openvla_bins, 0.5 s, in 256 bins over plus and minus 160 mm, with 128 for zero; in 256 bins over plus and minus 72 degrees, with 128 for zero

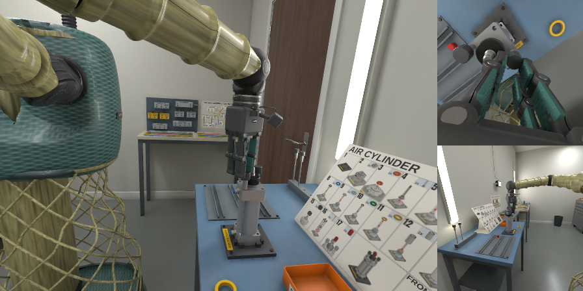R 54 54 490, -6 97 22, -72 11 -69, 20. Base. Camera 376, 6 -97 -22

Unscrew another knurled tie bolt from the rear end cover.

125 129 121 131 73 115 27 128 128 128
